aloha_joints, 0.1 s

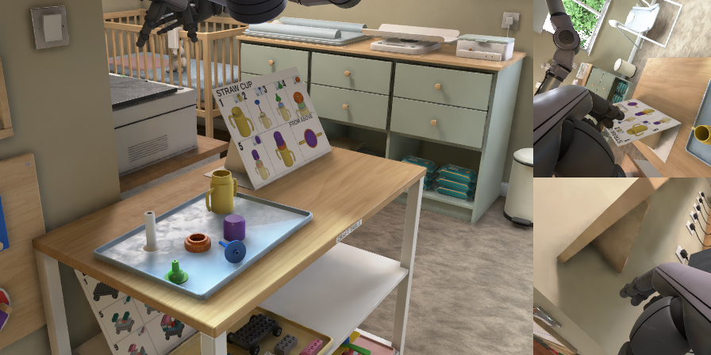R joints 46 -18 52 56 -59 10, 668 144 457, -23 93 -28, 97 24 0, 96, tips 15 -12 123, 26 105 124, 5 106 125, -16 106 122, -40 102 103. L joints 12 60 107 106 -89 -96, 442 378 449, 36 -20 -91, 36 93 -5, 96, tips 15 12 123, 26 -105 124, 5 -106 125, -16 -106 122, -40 -102 103. Torso joints 756. Base. Camera -449 1251 631, 54 -75 -38, -81 -59 1
[0.201, 1.049, 1.869, 1.857, -1.557, -1.677, 1.00, 0.015, 0.012, 0.123, 0.026, -0.105, 0.124, 0.005, -0.106, 0.125, -0.016, -0.106, 0.122, -0.040, -0.102, 0.103, 0.804, -0.323, 0.908, 0.970, -1.021, 0.172, 1.00, 0.015, -0.012, 0.123, 0.026, 0.105, 0.124, 0.005, 0.106, 0.125, -0.016, 0.106, 0.122, -0.040, 0.102, 0.103, 0.756, 0.000, 0.000, 0.000]

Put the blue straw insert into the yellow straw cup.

[0.198, 1.052, 1.870, 1.859, -1.553, -1.678, 1.00, 0.015, 0.012, 0.123, 0.026, -0.105, 0.124, 0.005, -0.106, 0.125, -0.016, -0.106, 0.122, -0.040, -0.102, 0.103, 0.801, -0.324, 0.912, 0.968, -1.021, 0.173, 1.00, 0.015, -0.012, 0.123, 0.026, 0.105, 0.124, 0.005, 0.106, 0.125, -0.016, 0.106, 0.122, -0.040, 0.102, 0.103, 0.756, -0.045, 0.011, 0.000]
